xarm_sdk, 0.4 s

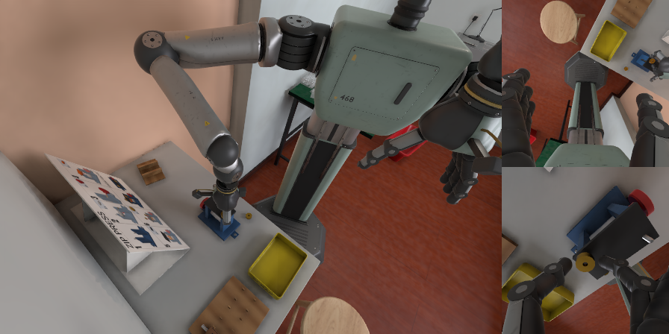R 376 -300 870, -1 0 -100, -90 -45 0, 33, tips 0 -26 145, 23 102 129, 0 24 147, -23 99 132. L 409 39 1276, 0 0 -100, 0 -100 0, 126, tips 0 76 145, 23 -74 147, 0 -74 147, -23 -74 147. Base. Camera 746 -194 1560, -65 -9 -75, -28 95 13
right.set_servo_cartesian([375.5, -300.1, 869.9, 179.8, 0.2, -63.5])
right.set_gripper_position(220)
right.move_thumb(0.0, -26.1, 145.1)
right.move_index(23.0, 102.4, 129.3)
right.move_middle(0.0, 24.3, 146.5)
right.move_ring(-23.0, 99.1, 132.3)
left.set_servo_cartesian([408.8, 38.9, 1275.6, -179.9, 0.2, 0.0])
left.set_gripper_position(850)
left.move_thumb(0.0, 75.7, 144.9)
left.move_index(23.0, -74.1, 146.5)
left.move_middle(0.0, -74.1, 146.5)
left.move_ring(-23.0, -74.1, 146.5)
base.move(0.0, 0.0, 0.0)

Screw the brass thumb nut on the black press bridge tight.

right.set_servo_cartesian([374.9, -299.3, 868.4, 179.7, 0.3, -64.0])
right.set_gripper_position(145)
right.move_thumb(0.0, -19.6, 145.1)
right.move_index(23.0, 102.6, 129.7)
right.move_middle(0.0, 18.3, 146.5)
right.move_ring(-23.0, 102.0, 129.4)
left.set_servo_cartesian([408.9, 38.9, 1275.5, -179.9, 0.2, 0.0])
